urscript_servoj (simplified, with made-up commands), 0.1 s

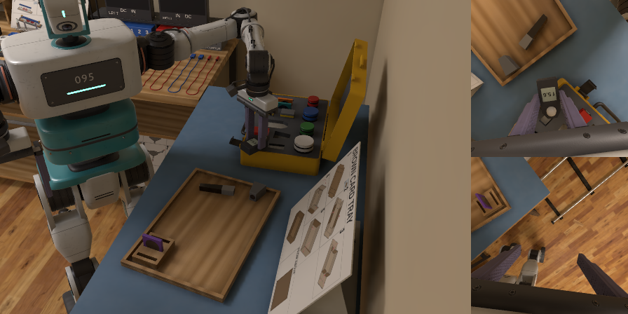R joints 118 57 -97 118 -68 98 -118, 372 -236 219, 0 0 -100, 0 -100 0, 128. L joints 79 101 -76 126 94 -91 -54, 293 435 108, 1 0 -100, -99 -17 0, 43. Torso joints 370. Base. Camera 1299 -187 934, -70 38 -60, 48 88 0
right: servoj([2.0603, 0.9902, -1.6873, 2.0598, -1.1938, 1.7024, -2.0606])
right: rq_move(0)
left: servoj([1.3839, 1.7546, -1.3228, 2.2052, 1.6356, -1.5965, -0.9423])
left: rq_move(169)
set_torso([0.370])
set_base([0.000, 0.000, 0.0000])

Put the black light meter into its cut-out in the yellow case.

right: servoj([2.0580, 0.9908, -1.6895, 2.0634, -1.1983, 1.6992, -2.0590])
left: servoj([1.4441, 1.9421, -1.4034, 2.1811, 1.6357, -1.5876, -1.4778])
left: rq_move(189)
set_torso([0.372])
